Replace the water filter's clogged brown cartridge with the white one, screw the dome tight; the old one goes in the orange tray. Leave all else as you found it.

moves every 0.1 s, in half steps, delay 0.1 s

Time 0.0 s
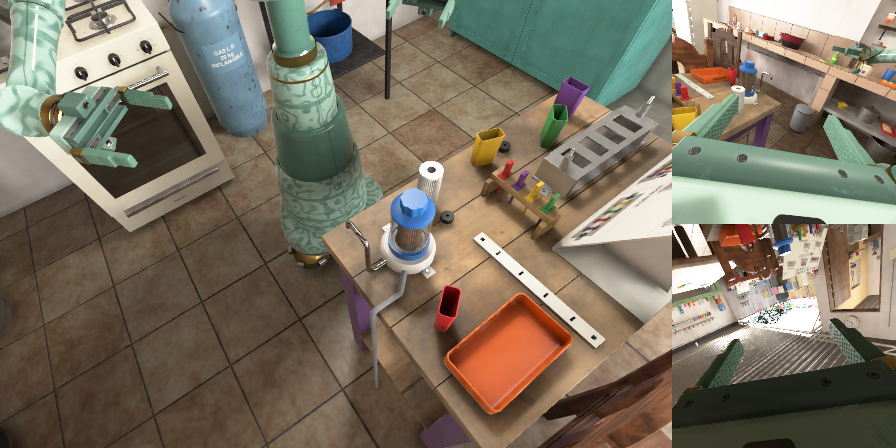C556 R419589355597506477523495597110e360559435 L531611455458507409409496541110e526566557

hold
B502502496
B506507485
B513514471
B520520457
B526526445
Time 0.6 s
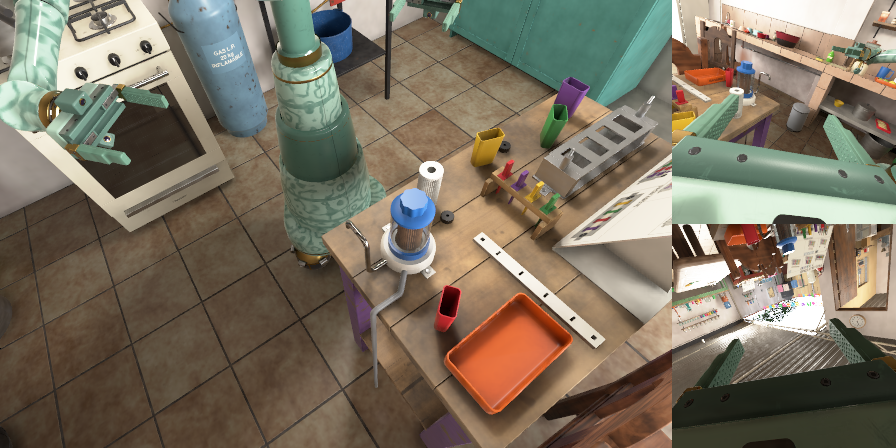C556 R416589357596506472529495596110e362559439 L534610450453507412412496547110e533566554

B530530436
B533533429
B535534425
B536535424
B534533428
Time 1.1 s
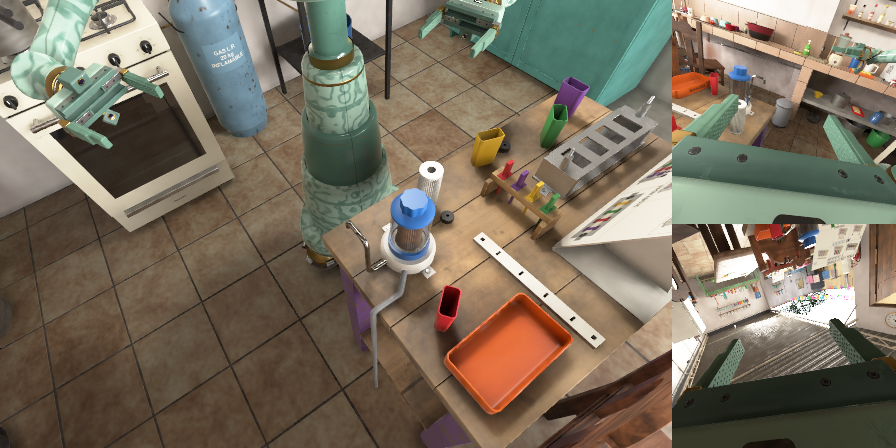C556 R408588365586506449551495586110e375559457 L545611426433507426426496567110e568566528

B531531433
B527527442
B521522454
B515516468
B508509482
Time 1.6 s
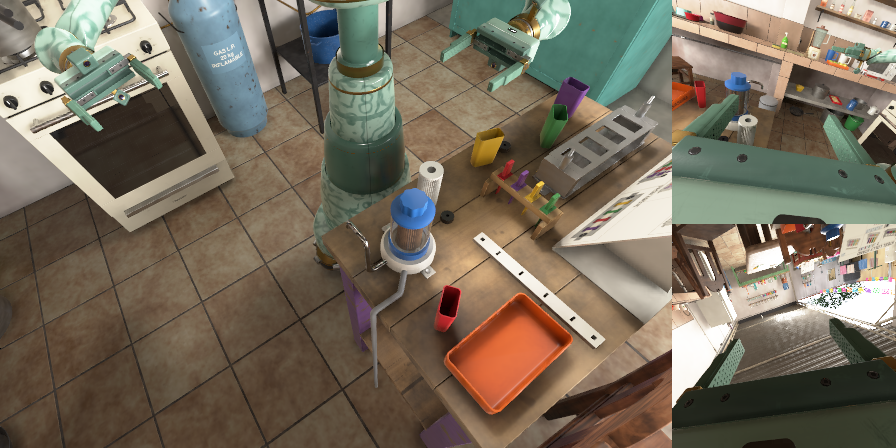C556 R403589373573506432568495573110e391559471 L550611404419507442442496581110e595566497

hold
L497498503
hold
hold
hold
